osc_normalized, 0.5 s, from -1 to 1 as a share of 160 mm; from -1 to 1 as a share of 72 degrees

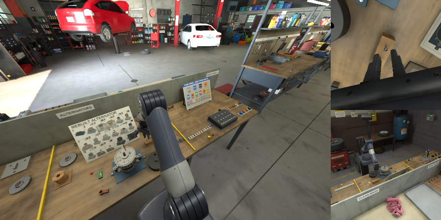R 564 -35 98, -1 0 -100, 76 66 -1, 23. Base. Camera 16 111 821, 67 -39 -63, -50 -87 0

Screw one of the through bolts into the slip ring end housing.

[-0.009, 0.017, -0.148, 0.006, -0.003, 0.000, 0.59, 0.000, 0.000, 0.000]
